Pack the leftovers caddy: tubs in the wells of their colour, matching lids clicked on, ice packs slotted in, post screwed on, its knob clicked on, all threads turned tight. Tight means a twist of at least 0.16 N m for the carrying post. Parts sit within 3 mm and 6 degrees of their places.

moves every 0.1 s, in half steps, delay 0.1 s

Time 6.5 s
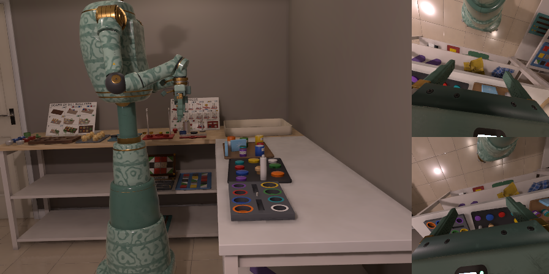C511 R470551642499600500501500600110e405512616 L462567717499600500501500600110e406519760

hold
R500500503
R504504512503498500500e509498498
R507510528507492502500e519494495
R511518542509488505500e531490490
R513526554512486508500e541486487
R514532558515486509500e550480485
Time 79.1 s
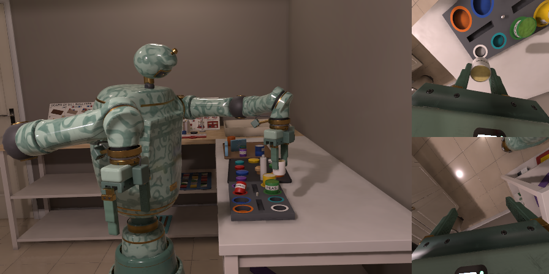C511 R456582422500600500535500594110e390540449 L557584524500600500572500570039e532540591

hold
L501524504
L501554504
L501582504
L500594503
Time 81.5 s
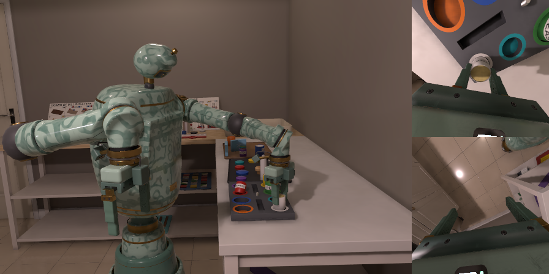C511 R456582422500600500535500594110e390540449 L557616524500600500572500570039e530558591

L500520500
L498512501
hold
hold
L500498500500500500511
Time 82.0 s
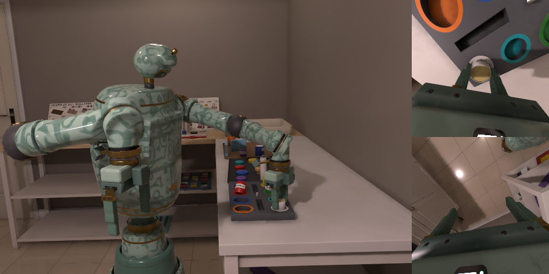C511 R456582422500600500535500594110e390540449 L557619524500600500572500570039e530559591

hold
hold
hold
L498486501
L498460501
L499432506
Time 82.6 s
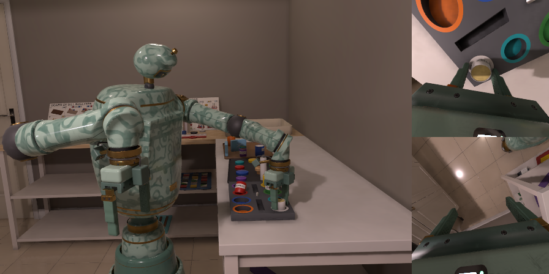C511 R456582421500600500535500594110e390540449 L557617524500600500572500570050e530557591

L500410516
L498402533500500500506
L496408555
L496428578
L497452598
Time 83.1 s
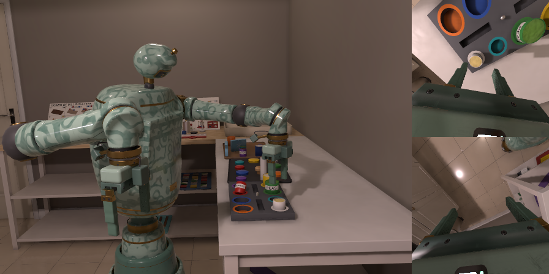C511 R456582421500600500535500594110e390540449 L556593532501600499572500570056e539547605

L496476609
L494494613
L493504614
L493508614
L494508613503500503500
